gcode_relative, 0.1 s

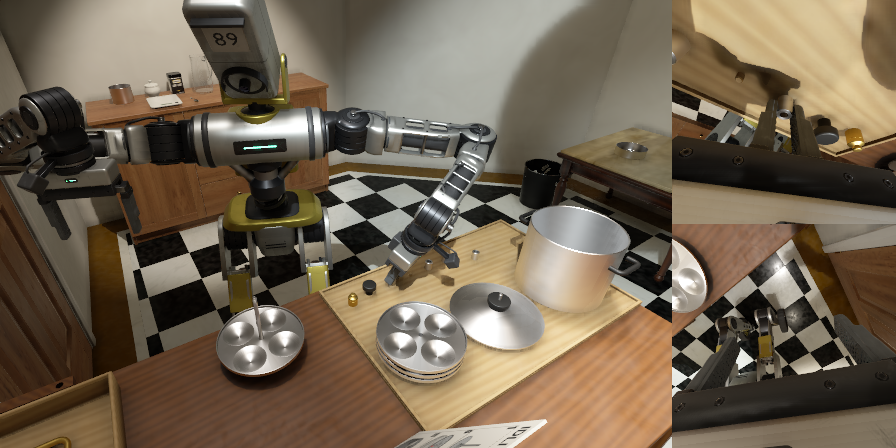R 340 -280 258, 0 0 -100, 0 -100 0, 110. L 293 279 31, -27 -26 -93, 70 -71 0, 17. Base. Camera 968 60 638, -83 11 -55, 14 99 -2

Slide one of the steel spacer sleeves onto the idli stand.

T2 G91 G1 X0.0 Y0.0 Z7.0 A0.0 B0.0 C0.0 S0.0
